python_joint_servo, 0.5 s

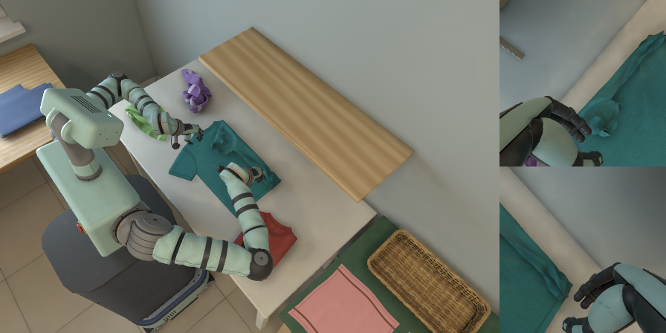R joints 56 65 -54 125 69 -94 101, 480 -196 135, 1 0 -100, 100 0 1, 22, tips 13 22 104, 18 57 105, 4 57 105. L joints 64 50 -64 133 72 -114 123, 423 98 136, 2 -1 -100, -100 7 -2, 22, tips 13 -22 104, 18 -56 105, 4 -57 105. Torso joints 239. Base. Camera 66 -651 1276, 34 39 -86, 76 -65 0
right.servo_j([0.979, 1.129, -0.940, 2.190, 1.199, -1.643, 1.757])
right.gripper.move(0.022)
right.move_thumb(0.013, 0.022, 0.104)
right.move_index(0.018, 0.057, 0.105)
right.move_middle(0.004, 0.057, 0.105)
left.servo_j([1.115, 0.878, -1.112, 2.323, 1.250, -1.991, 2.145])
left.gripper.move(0.022)
left.move_thumb(0.013, -0.022, 0.104)
left.move_index(0.018, -0.056, 0.105)
left.move_middle(0.004, -0.057, 0.105)
torso.move(0.239)
base.move(0.000, 0.000, 0.000)

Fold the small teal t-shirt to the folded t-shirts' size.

right.servo_j([0.763, 1.157, -1.013, 2.368, 0.952, -1.651, 1.891])
right.move_thumb(0.013, 0.022, 0.105)
right.move_index(0.018, 0.056, 0.105)
right.move_middle(0.003, 0.056, 0.106)
left.servo_j([0.958, 0.763, -1.321, 2.454, 1.172, -2.326, 2.595])
